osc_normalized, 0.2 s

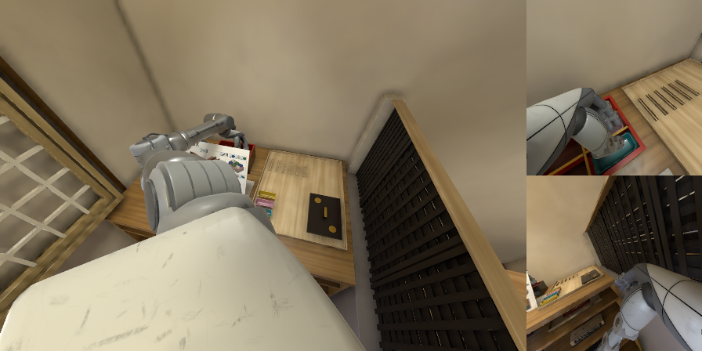R 138 -164 125, 0 85 -52, 99 8 14, 104, tips 9 -10 133, 25 112 135, 6 113 135, -11 113 131. L 311 791 124, 14 -44 -89, -73 -65 22, 17, tips 16 -34 134, 25 -67 135, 7 -67 135, -11 -44 71. Base. Head 64 48. Camera 84 75 764, 29 60 -75, 90 -43 0

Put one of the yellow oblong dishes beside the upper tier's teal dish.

[0.000, 0.000, 0.000, 0.000, 0.000, 0.000, -1.00, 0.000, 0.000, 0.000, 0.000, 0.000, 0.000, 0.000, 0.000, 0.000, 0.000, 0.000, 0.000, 0.114, -0.137, 0.079, 0.031, 0.033, 0.016, 1.00, 0.007, -0.079, -0.020, -0.009, 0.038, -0.010, -0.007, 0.037, -0.009, 0.000, 0.000, -0.013, 0.000, 0.000, 0.000, 0.000, 0.000]
